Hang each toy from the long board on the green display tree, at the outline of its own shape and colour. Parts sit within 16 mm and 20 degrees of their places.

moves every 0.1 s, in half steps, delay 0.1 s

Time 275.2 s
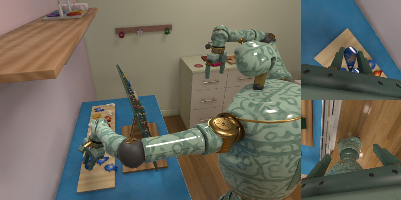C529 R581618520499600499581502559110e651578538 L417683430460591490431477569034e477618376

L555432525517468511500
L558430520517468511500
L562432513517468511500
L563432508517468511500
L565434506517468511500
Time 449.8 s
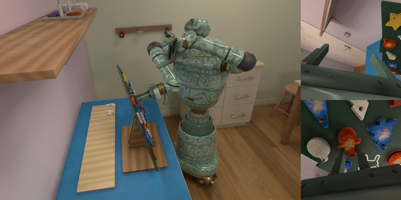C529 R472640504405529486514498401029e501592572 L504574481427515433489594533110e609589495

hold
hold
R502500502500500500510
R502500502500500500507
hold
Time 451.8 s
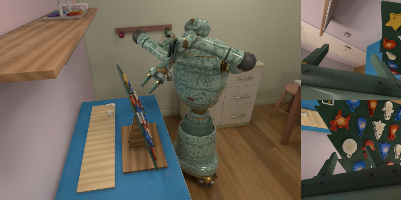C529 R484639530434567468556516419073e477577597 L504574481427515433489594533110e609589495

R468518560516474480500
R462522558516472482500
R455528557515472482500
R451532556515472484500
R448534552515470484500
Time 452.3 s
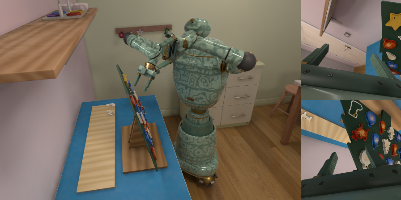C529 R475645546456582464578515439073e460585622 L504574481427515433489594533110e609589495

R444536551515470486500
R442542552516470488500
R441546550516470488500
R439548548516468488500
R439550548516468490500
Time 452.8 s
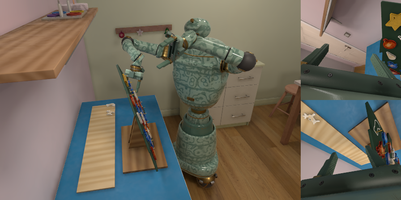C529 R459656559477592467593511466073e452598646 L504573481427515433489594533110e609589495

R438554551517468492500
R438556553515468495500
R437556557515468495500
R438558561515468495500
R438556563514468497500
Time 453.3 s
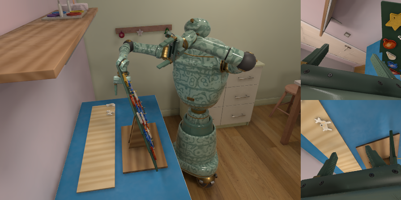C529 R442671573493597476600506496073e452608658 L504573481427515433489594533110e609589495

R439554567514468499500
R440552571514468499500
R443552574512470499500
R443550576513470501500e503526516
R445550576513468501500
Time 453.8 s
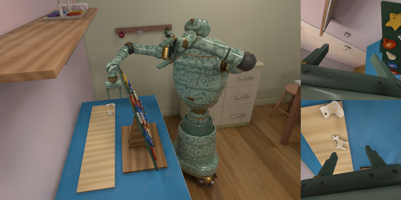C529 R425686592501599486597503526073e453614664 L504574481427515433489594533110e609589495

R451550572513468501500
R455548565511468504500
R465542553511472504500
R476536538511476504500
R486524521507482503500
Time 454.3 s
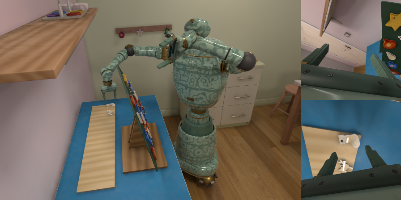C529 R413699609502600497585500552073e453618665 L504573481427515433489594533110e609590495

R494510510e500510500
hold
hold
hold
hold
R502524498500500502500
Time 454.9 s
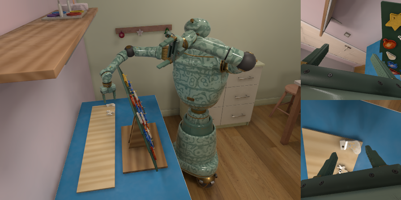C529 R412702610501600499582500557073e453620664 L504574481427515433489594533110e609590495

R502546498502500502500
R500546498
R500532498
R502518500
R500506502500500502460
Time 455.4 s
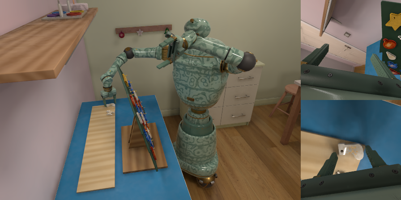C529 R412711610501600500582499557073e452623660 L504574481427515433489594533110e609590495

R500502502500500502460
R500502502500500500460
R500502500500500500490
R500502500500500500490
R500502500500500500490
hold
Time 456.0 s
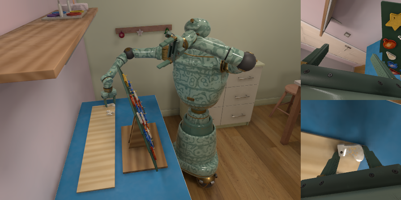C529 R412712610500600500583500556062e452623660 L504574481427515433489594533110e609590495

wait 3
R500486502
R502468500
R515450486498506502500
R533440472499510506500
R550450456500512508500
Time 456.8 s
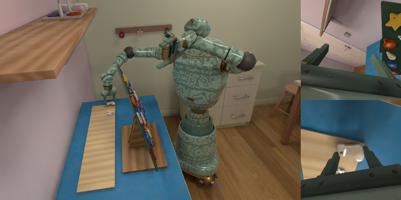C529 R413706609499600500583501555062e453621663 L504573481427515433489594533110e609590495

R564470445502514508500
R572480437502512508500
R576480436500510508500
R581478439500510510500e491484467
R584476443500510510500e490480457
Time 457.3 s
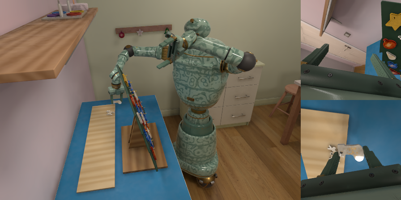C529 R430697594491600501589507546062e452618660 L504574481427515433489594533110e609590495

R586472446500510510500
R588470452499510513500
R589468458500508516500
R587464460500508518500
R588462462500508520500
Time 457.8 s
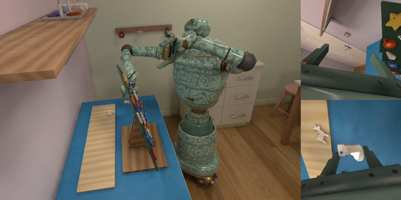C529 R453689581478598503591519538062e450613647 L504574481427515433489594533110e609590495

R588462464501508522500
R590464462500508527500
R585468461499508531500
R579474460499506533500
R571480458500504535500
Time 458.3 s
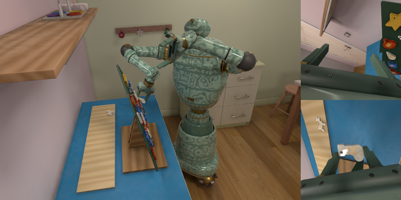C529 R477680571455589505586541531062e454605617 L504574481427515433489594533110e609590495

R558488456498500535500
R547496455496498536500
R537502455496496536500
R529506455496494536500e596488415
R519508455493494534500e595490430
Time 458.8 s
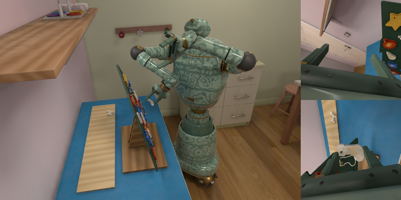C529 R491677559428569503567568529062e475600584 L504574481427515433489594533110e609590495

R511510457491492535500e589502441
R500512461491490535500
R492514465491490535500
R488512472493490532500
R485508481492490526500
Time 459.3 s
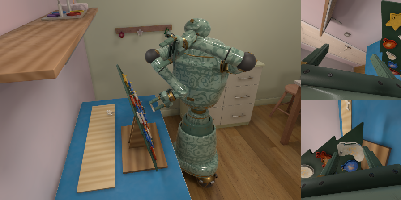C529 R492681548409541494538588527062e499602569 L504574481427515433489594533110e609590495

R490504490495494515500
hold
hold
hold
hold
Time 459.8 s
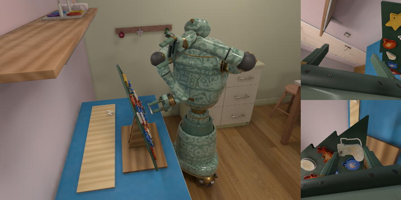C529 R490682545405529488525593526062e505605566 L504573481427515433489594533110e609590495

R485504499
R470508496
R470508496
R477506497
R477506499
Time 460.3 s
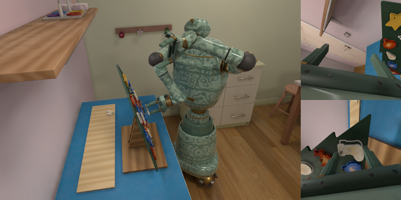C529 R485684544405529488526593526062e502606567 L504574481427515433489594533110e609590495

R479506498
R484504500
R490502500
R496502499
hold
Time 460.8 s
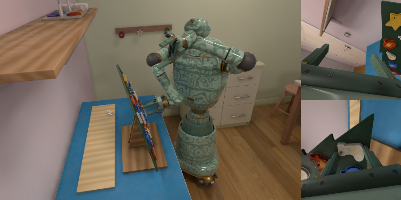C529 R480685544405529488526593525062e499607568 L504574481427515433489594533110e609590495

hold
R500498502
R500498502498500500510
R500498502498500500507
hold
hold
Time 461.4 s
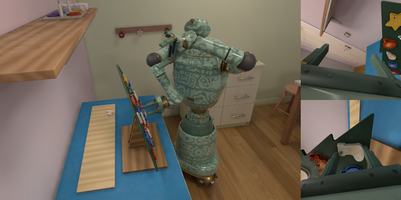C529 R480685544405529488526593525062e499607568 L504574481427515433489594533110e609590495

hold
hold
R504498499
R519494502
R537488508500502498500
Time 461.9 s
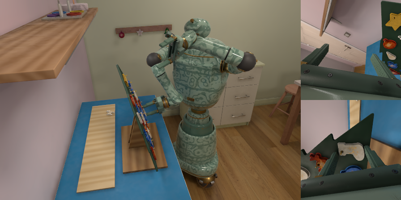C529 R481685544405529488526593525069e499607568 L504574481427515433489594533110e609590495

R553480525495508489500
R559474544493514479510
R532474561490518474500
R497480568489520470500
R467488571489520468500e405474560
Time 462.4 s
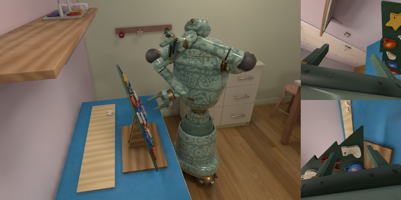C529 R492679554410544495542589516079e498601570 L505573481427515433489594533110e609590495

R450494569491520467500
R434500562491518467500
R420506555491518469500
R410514549493518469500
R407520541493516467500
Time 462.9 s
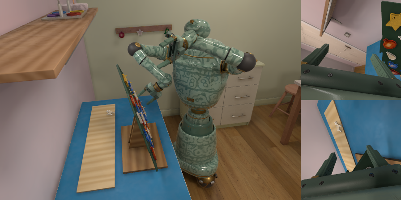C529 R475679570428569505569572499079e468597594 L504573481427515433489594533110e609590495

R407524535491516467500e427536651
R411526534491518469500e444546646
R413528534491518469500e467544626
R414532529491518469500e481538609
R413530525489518470500
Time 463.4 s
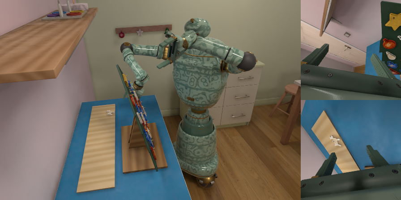C529 R451687579454588508587547482079e451606632 L504574481427515433489594533110e609590495

R411530526489518470500
R410530526489516470500
R409528522489516470500
R414528519491516469500
R428530516492514471500
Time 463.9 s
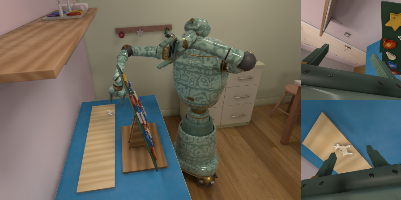C529 R427695584484599504592517464079e450614649 L504574481427515433489594533110e609589495

R449530509493512477500
R468528505494510483500
R486516503496506491500
hold
hold
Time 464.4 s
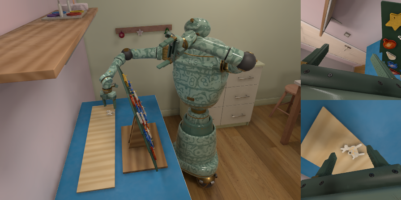C529 R416702586501600499589499455079e449620645 L504574481427515433489594533110e609589495

hold
R502526498502502500500
R502550498
R502550500
R500532500
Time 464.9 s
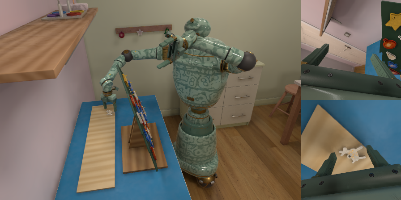C529 R416709586501600500589499454079e449622643 L504574481427515433489594533110e609589495

R502516500
R502506500500500500460
R500504502500500500460
R500502502500500500460
R500502502500500500490
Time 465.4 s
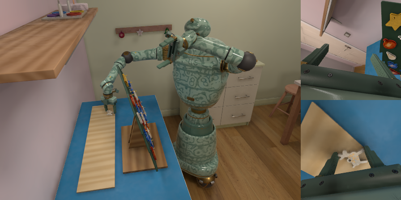C529 R416712585501600500589499454067e449625642 L505573481427515433489594533110e609589495

R500502502500500500490
R500502502500500500490
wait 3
R500486502
R502468502500498502500
R511438495499496513500
R525416490497496521500
R542412485496494528500
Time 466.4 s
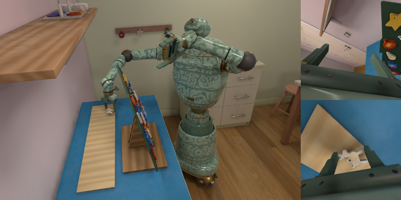C529 R417705585497600500590502456067e449621645 L504574481427515433489594533110e609589495

R557420479496492530500
R564424474498494529500e503462516
R569422470498494527500
R571422468500494527500
R570420466500496527500
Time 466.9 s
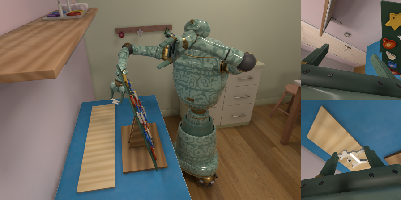C529 R432683580471595495588525461067e451611653 L504574481427515433489594533110e608590495

R570420464500496527500
R569420460500494527500
R568422456500494527500
R568422456498496529500
R570422454498496529500
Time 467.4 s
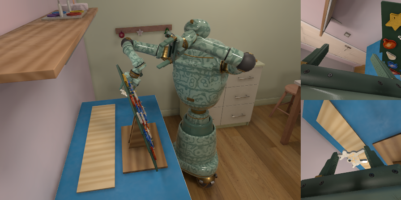C529 R450662570447585492581547465067e452598639 L504574481427515433489594533110e608590495

R569424452500496527500
R568428448500496527500
R567430442500496527500
R563434435500496527500
R557440424499496525500
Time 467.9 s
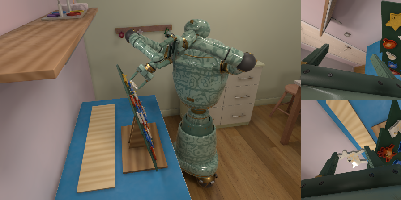C529 R468642557427567490566567467067e466579615 L504574481427515433489594533110e608590495

R546450414499496523500
R536458406499498523500
R527464400498498521500
R520468395498498519500
R511476393498498519500
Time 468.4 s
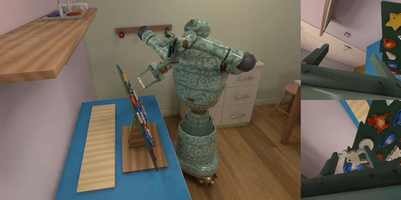C529 R480629533414550488551580468067e488572593 L504574481427515433489594533110e608590495

R503480393500498518500
R494484401500498518500
R488488410498498519500
R482492430500498516500
R481496453501498512500
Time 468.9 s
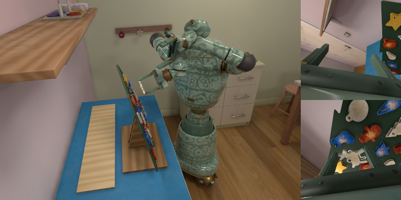C529 R481624505407535488537587467067e507581575 L504574481427515433489594533110e608590495

R487498476500498508500
hold
hold
hold
hold
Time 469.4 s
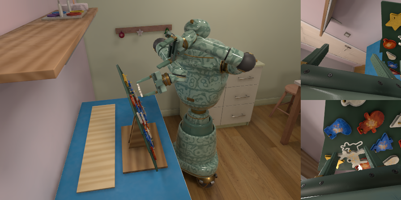C529 R479624498405529487532589467067e510586571 L504573481427515433489594533110e608590495

hold
R498500500
hold
R498500502
R500500502
hold
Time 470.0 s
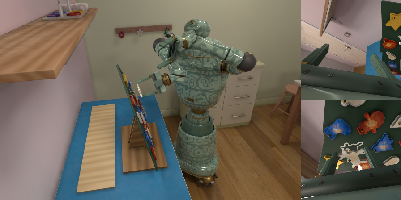C529 R478624498405529487532589468067e510586571 L504574481427515433489594533110e608590495

hold
R487504499
R475508497
R471508498
R475506497
R477504497
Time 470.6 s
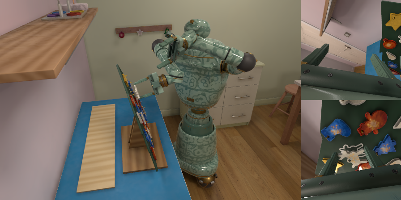C529 R474625498405529488532589468067e507588571 L504574481427515433489594533110e608590495

R479506498
R484506500
R490502500
hold
hold
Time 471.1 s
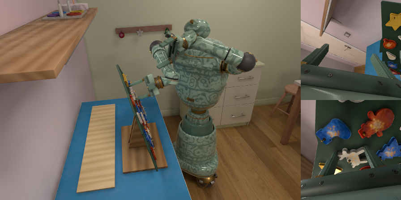C529 R469627497405529487532589467067e505590571 L504574481427515433489594533110e608590495

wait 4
R502498502
hold
hold
hold
R500498502500500500510
R500498502500500500507
hold
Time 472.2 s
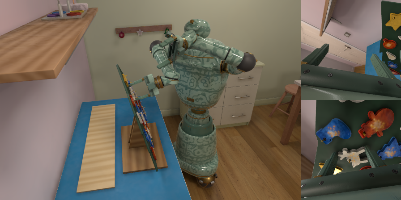C529 R469627497405529487532589468077e505589571 L504574481427515433489594533110e608590495

hold
R511496502
R528492504
R548484512500498500500
R567480524500496498500
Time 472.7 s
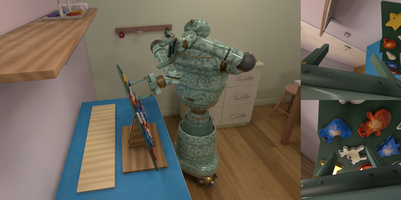C529 R473626497405529487532589468074e506588571 L504574481427515433489594533110e608590495

R569480534497494497536
R558484538497492497500e499458523
R546486525
R543486499500504502500
R539488481503508503500
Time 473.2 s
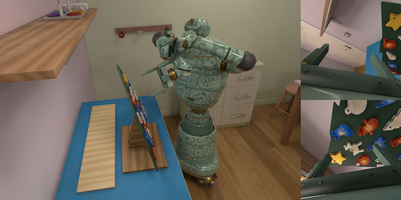C529 R488621505406531482535588468110e509578576 L504573481427515433489594533110e609589495

R532488479502508502500
R519490485500506502500
R507494496
R502498502500500500500
hold
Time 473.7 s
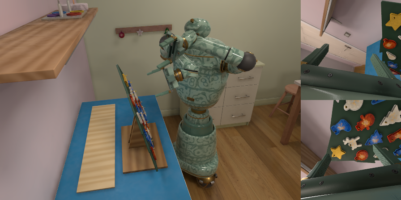C529 R494619501405529488531589467110e520582571 L504573481427515433489594533110e609590495

hold
hold
hold
hold
hold
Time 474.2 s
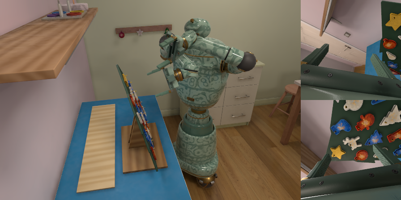C529 R494619501405529487532589467110e519582572 L504574481427515433489594533110e609590495

hold
hold
hold
hold
hold
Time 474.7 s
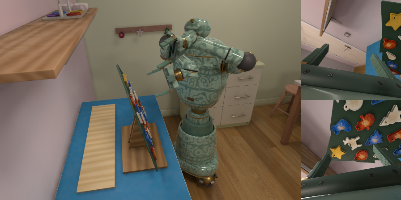C529 R494619501405529487532589467110e519582572 L504574481427515433489594533110e609590495

done
